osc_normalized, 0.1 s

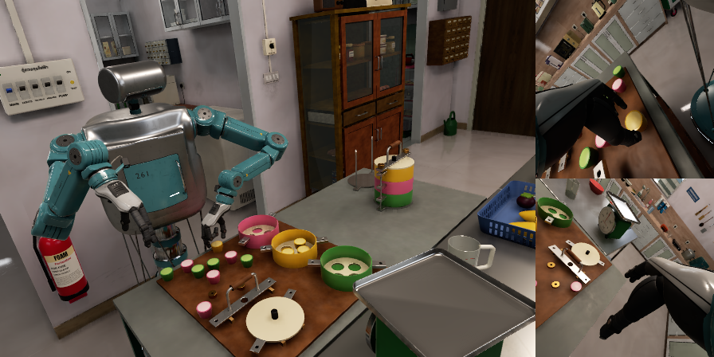R 561 -141 302, 0 0 -100, 94 35 0, 96, tips 15 -12 123, 21 106 124, 4 106 125. L 331 116 58, 0 0 -100, -34 94 0, 34, tips 15 -13 124, 15 -80 126, 6 -43 74. Base. Camera 1383 -194 714, -82 43 -38, 50 86 -11

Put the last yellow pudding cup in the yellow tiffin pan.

[0.000, 0.000, 0.000, 0.000, 0.000, 0.000, -1.00, 0.000, 0.000, 0.000, 0.000, 0.000, 0.000, 0.000, 0.000, 0.000, 0.000, 0.001, -0.033, 0.000, 0.000, 0.000, 0.45, 0.000, 0.000, 0.000, 0.000, 0.000, 0.000, 0.000, 0.000, 0.000, 0.000, 0.000, 0.000]
